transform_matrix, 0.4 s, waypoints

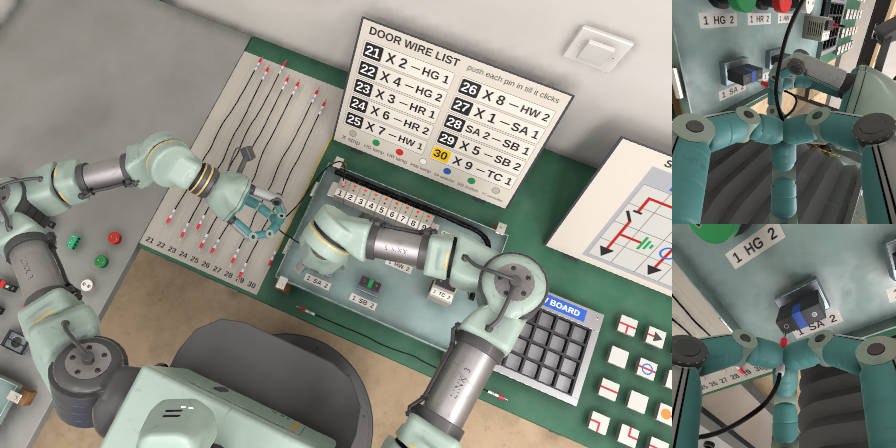R 388 35 115, 0 14 -99, -86 -50 -7, 0, tips 0 -9 131, 6 4 131, -6 5 132. L 404 120 186, 1 -85 -53, 58 -43 69, 0, tips 0 6 133, 6 -4 134, -7 -4 134. Base. Camera 191 -98 1196, 24 11 -96, 41 -91 0
right matrix: 0.508 -0.861 -0.005 0.388 -0.852 -0.503 0.145 0.035 -0.127 -0.069 -0.989 0.115; gripper: 0.000; thumb: 0.000 -0.009 0.131; index: 0.006 0.004 0.131; middle: -0.006 0.005 0.132
left matrix: 0.815 0.579 0.010 0.404 0.315 -0.429 -0.847 0.120 -0.486 0.693 -0.532 0.186; gripper: 0.000; thumb: 0.000 0.006 0.133; index: 0.006 -0.004 0.134; middle: -0.007 -0.004 0.134
base: 0.000 0.000 0.000

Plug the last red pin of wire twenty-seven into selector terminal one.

right matrix: 0.506 -0.862 -0.018 0.387 -0.854 -0.504 0.129 0.036 -0.120 -0.050 -0.991 0.102; gripper: 0.011; thumb: 0.000 0.007 0.118; index: -0.014 -0.008 0.110; middle: 0.015 -0.011 0.108
left matrix: 0.815 0.579 0.010 0.404 0.315 -0.429 -0.846 0.120 -0.486 0.693 -0.532 0.186; thumb: 0.000 0.002 0.130; index: 0.000 0.000 0.129; middle: 0.000 0.000 0.129
